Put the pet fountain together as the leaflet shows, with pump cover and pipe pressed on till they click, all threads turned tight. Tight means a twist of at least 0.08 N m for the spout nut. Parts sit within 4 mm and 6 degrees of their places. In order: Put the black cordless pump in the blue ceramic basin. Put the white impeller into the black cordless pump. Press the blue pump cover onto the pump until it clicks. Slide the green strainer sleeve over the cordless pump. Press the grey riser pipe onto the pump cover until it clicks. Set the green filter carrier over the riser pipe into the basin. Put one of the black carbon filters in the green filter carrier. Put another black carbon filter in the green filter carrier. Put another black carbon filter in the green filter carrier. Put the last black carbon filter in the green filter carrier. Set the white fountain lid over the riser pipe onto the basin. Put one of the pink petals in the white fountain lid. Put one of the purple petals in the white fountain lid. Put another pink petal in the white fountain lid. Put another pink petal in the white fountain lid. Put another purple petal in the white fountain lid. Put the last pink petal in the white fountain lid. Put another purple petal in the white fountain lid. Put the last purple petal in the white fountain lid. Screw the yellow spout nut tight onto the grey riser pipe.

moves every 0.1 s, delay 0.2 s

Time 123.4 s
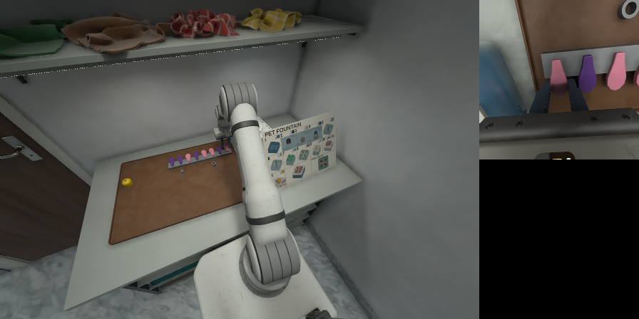C547 R479667430500600500406500467027e499556356

R517474504499531500500
R522478504500539500500
R524481504500543499500
R524484504500544499500
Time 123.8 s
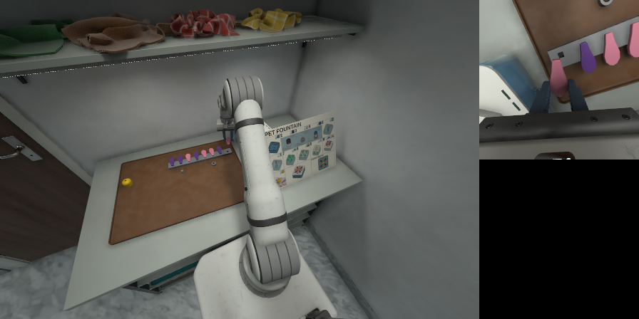C547 R484656431500600499400500499027e502551353

R524486504500544500500
R524487504500545500500
R525488504500545500500
R524489505500545500500
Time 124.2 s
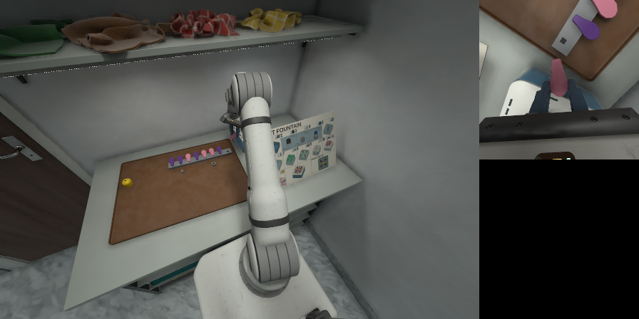C547 R494649433500600500418500558027e508548351

R524489505500544500500
R524489504500544500500
R524489504500545499500
R524490504500545499500
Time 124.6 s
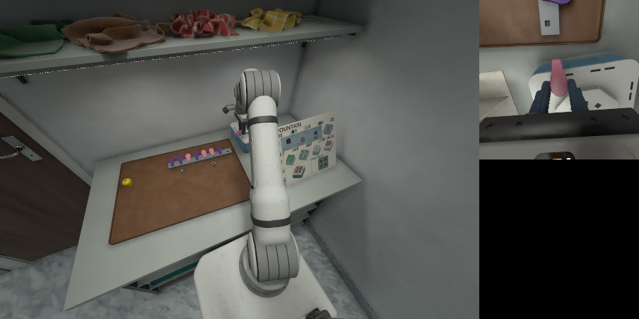C547 R505644435500600499476501597027e514547351

R524491505500545500500
R525492504500544500500
R525492504500544500500
R523493504500543499500
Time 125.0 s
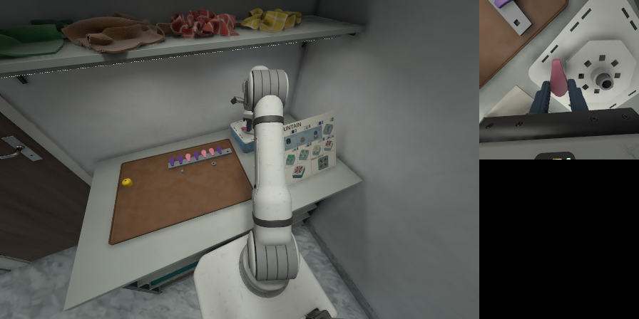C547 R514641437500600499531501595027e517546351

R520496504500539499500
R518500504500533500500
R513506502501524500500
R508510501501515500500
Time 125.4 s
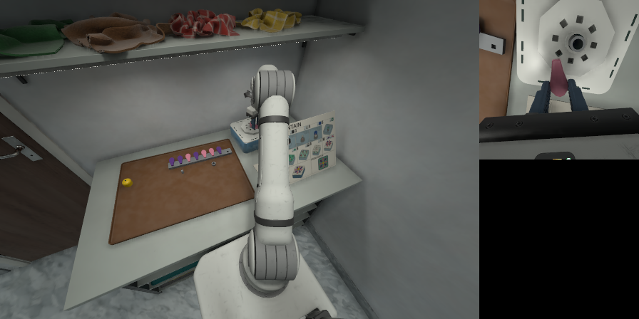C547 R523639438500600499578500563027e521547351

R503510500500507500500
R502507500500503500500
R501504500
hold
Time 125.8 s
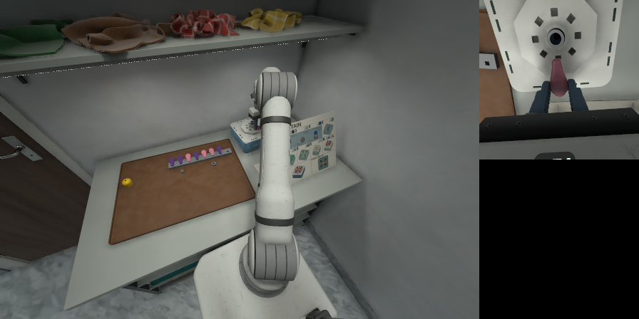C547 R526642439500600499589500546027e523548353

hold
R500505500
R501510500500501500500
R501512500
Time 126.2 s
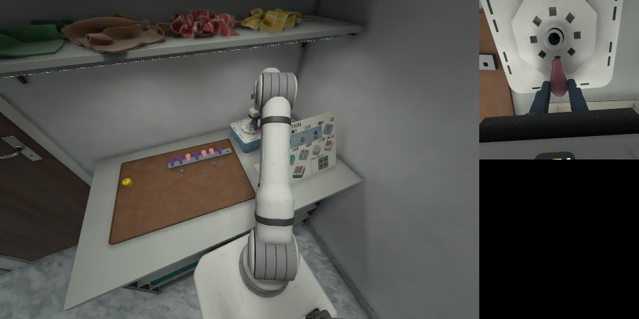C547 R526643439500600500589500546027e523548353

R500510500
R500510500
R500510500
R500507500
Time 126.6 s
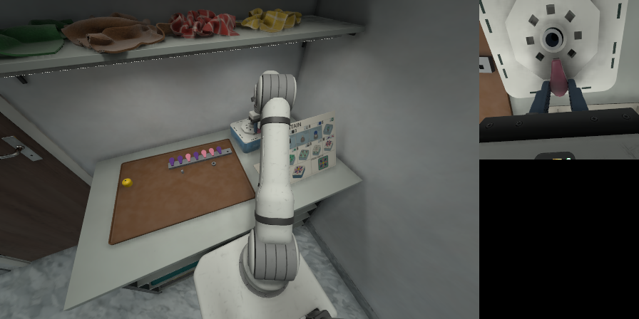C547 R526648439500600500589500545027e523550354

hold
hold
R500502499499500500510
R500502499499500500508
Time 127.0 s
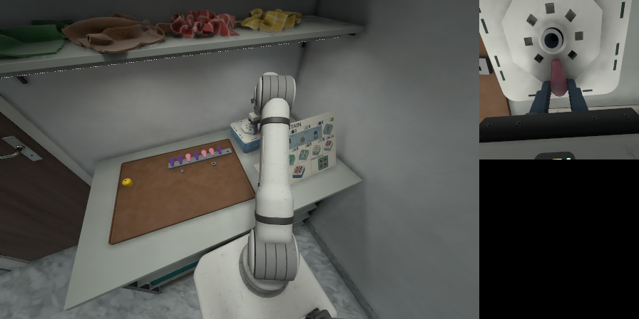C547 R526649439500600500589500545027e523551355

hold
hold
R500495500500499500500
R499485500500498500500
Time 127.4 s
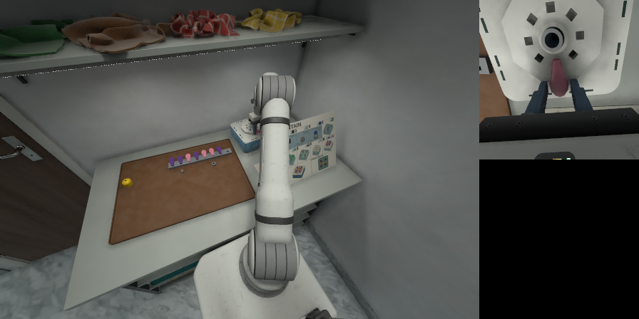C547 R526649439500600499589500545035e523551355

R495477499500492500500
R489479497499484499500
R483486496499475499500
R477494495498466499500
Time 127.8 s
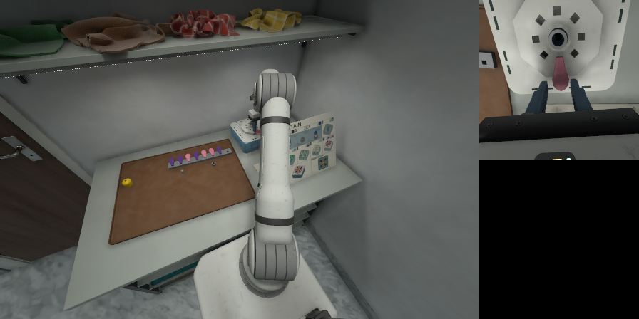C547 R524642438500600499583500555035e522548353

R474500493498459498500
R472504493498457498500
R471506493499456498500
R472507493499456498500
